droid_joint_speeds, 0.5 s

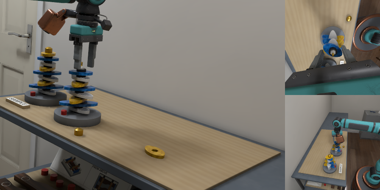R joints -7 -4 93 0 91 -111, 612 72 193, 0 0 -100, -88 -48 0, 58. Base. Camera 61 -1079 417, 55 80 -23, 84 -54 11

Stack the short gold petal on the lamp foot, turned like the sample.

[0.38, -0.01, 0.03, 0.00, -0.02, -0.08, 0.48, 0.000, 0.000, 0.000]
